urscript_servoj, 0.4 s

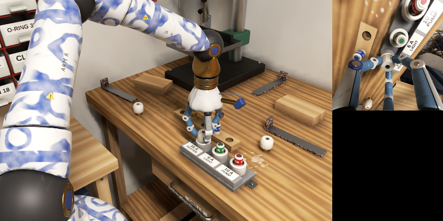R joints -30 44 -54 99 41 59 168, 533 -63 944, 0 0 -100, -89 45 0, 28, tips 0 -22 146, 20 8 146, -18 15 146. Torso joints 550. Base. Camera -102 -328 1445, 73 44 -53, 50 -87 -4
servoj([-0.5286, 0.7675, -0.9433, 1.7273, 0.7149, 1.0294, 2.9340])
rq_move(204)
set_thumb([0.000, -0.022, 0.146])
set_index([0.020, 0.008, 0.146])
set_middle([-0.018, 0.015, 0.146])
set_torso([0.550])
set_base([0.000, 0.000, 0.0000])

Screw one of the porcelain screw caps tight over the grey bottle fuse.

servoj([-0.5294, 0.7626, -0.9433, 1.7249, 0.7089, 1.0329, 2.9249])
rq_move(194)
set_thumb([0.000, -0.025, 0.146])
set_index([0.022, 0.010, 0.146])
set_middle([-0.021, 0.015, 0.146])
set_base([0.000, 0.000, 0.0001])
